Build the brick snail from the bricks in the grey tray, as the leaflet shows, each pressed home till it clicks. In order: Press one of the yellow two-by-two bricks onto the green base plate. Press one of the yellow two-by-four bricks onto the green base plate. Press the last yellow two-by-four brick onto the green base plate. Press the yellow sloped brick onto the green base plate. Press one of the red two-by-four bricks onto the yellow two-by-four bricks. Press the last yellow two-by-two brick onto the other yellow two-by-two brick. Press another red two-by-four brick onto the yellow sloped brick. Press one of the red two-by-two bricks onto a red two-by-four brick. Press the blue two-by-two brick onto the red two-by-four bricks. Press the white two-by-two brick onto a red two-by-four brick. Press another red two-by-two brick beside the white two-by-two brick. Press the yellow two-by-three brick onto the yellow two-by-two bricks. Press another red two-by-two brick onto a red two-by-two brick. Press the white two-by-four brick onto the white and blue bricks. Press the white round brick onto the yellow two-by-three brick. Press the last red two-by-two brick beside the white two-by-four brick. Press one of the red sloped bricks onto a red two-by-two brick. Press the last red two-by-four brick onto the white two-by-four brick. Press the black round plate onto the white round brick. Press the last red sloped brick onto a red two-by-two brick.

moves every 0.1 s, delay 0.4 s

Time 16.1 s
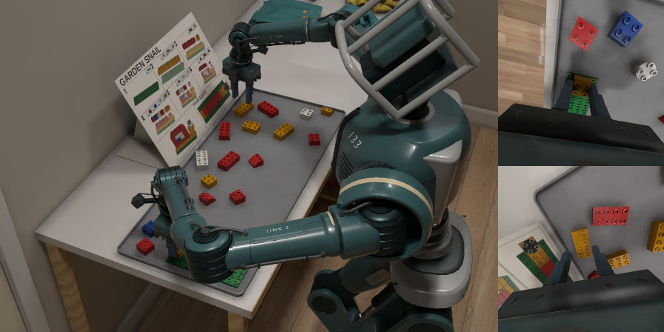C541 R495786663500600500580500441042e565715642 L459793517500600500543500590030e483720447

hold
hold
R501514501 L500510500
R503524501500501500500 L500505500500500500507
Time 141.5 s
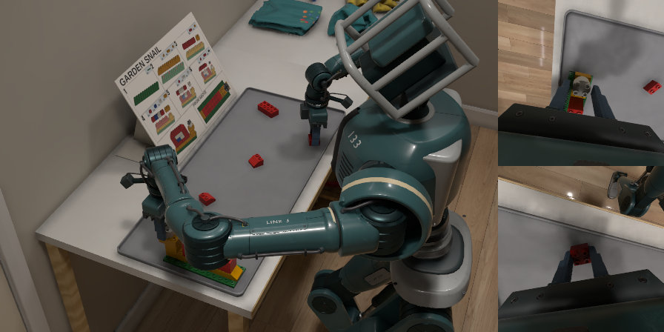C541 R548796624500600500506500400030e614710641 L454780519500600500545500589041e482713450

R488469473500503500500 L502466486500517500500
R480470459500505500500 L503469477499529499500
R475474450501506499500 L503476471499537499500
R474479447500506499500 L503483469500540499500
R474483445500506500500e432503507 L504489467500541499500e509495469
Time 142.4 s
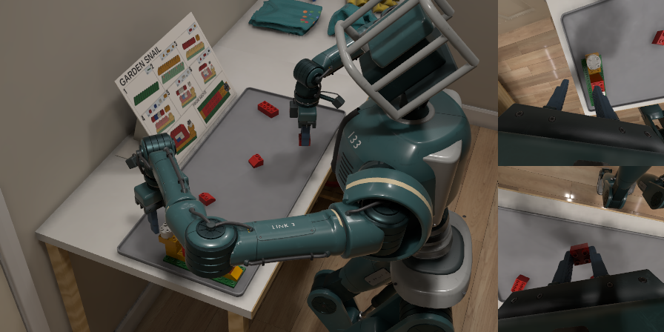C541 R536779599500600500496500400030e590713646 L455763505500600500588500548046e485705434

R473491443500507501500 L504503467499542499500
R473492442499507500500 L503506468499542500500
R472493442499506500500 L503509470500539500500
R473494442500506500500 L503512476500530500500
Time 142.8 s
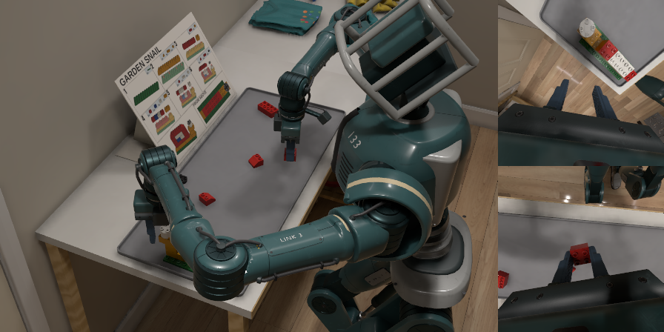C541 R523773572500600501485501401030e556712639 L457761489500600501598500480046e491705421

R473495443500506501500e455497450 L502513485500520500500
R473496443499507501500e461495446 L501509493499511499500
R473497443499507501500
R473499443500506501500 L500500500500500500500
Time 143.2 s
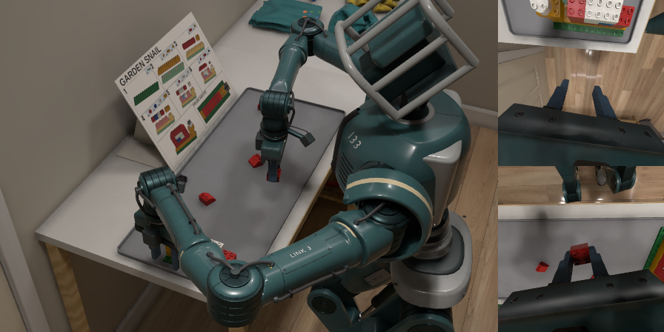C541 R512770548501600501476501403030e530712620 L458765477500600500573501432046e496707411

R472500443500506501500
R472502443499506501500
R474505447499506501500
R481511462499505501500
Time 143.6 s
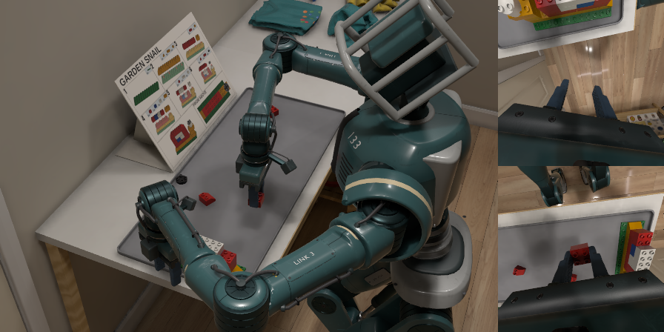C541 R502769527501600500467501405030e515711596 L458767475501600500566499425046e497708410

R488514478
R494511491
hold
hold
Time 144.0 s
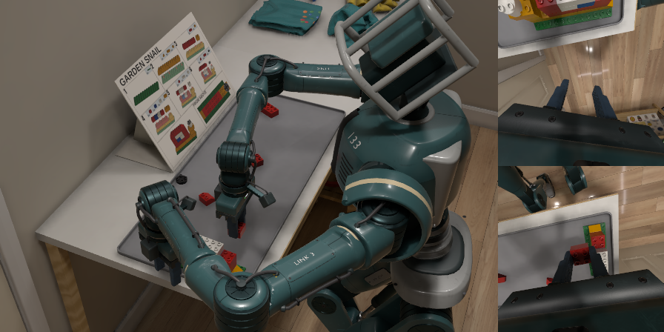C541 R490771502501600501458501409030e510713574 L458767475500600500566500425046e497708410

hold
hold
R498507500500501500500
R497513500500502500500
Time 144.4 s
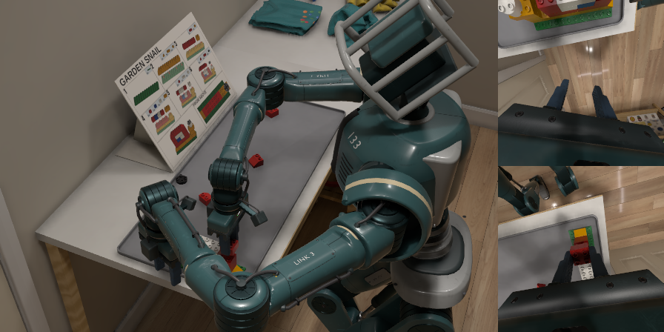C541 R489773499500600500458500409030e510714571 L458767475500600500566500425046e497708410

R496513500
R496509501
R498506501
R499504501
